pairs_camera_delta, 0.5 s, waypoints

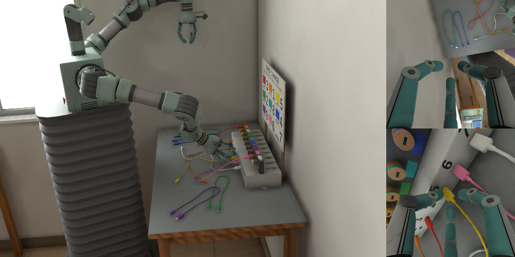R 177 134 1859, 81 53 26, -59 75 29, 30, tips 0 -23 147, 20 12 147, -20 12 147. L -20 -456 2027, 7 92 39, 37 34 -86, 30, tips 0 23 147, 20 -11 147, -20 -11 147. Camera 902, -7 -92 -39

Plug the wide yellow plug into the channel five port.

R: position x=-4 y=+2 z=+1 rotation rx=+0.0 ry=+0.5 rz=-2.2 grip=-17 thumb thumb_x=+0 thumb_y=+7 thumb_z=-1 index index_x=-6 index_y=-4 index_z=-1 middle middle_x=+6 middle_y=-4 middle_z=-1 | L: position x=+0 y=+0 z=+0 rotation rx=-0.1 ry=+0.0 rz=-0.1 grip=+1 thumb thumb_x=+0 thumb_y=+0 thumb_z=+0 index index_x=+1 index_y=+0 index_z=+0 middle middle_x=+0 middle_y=+0 middle_z=+0
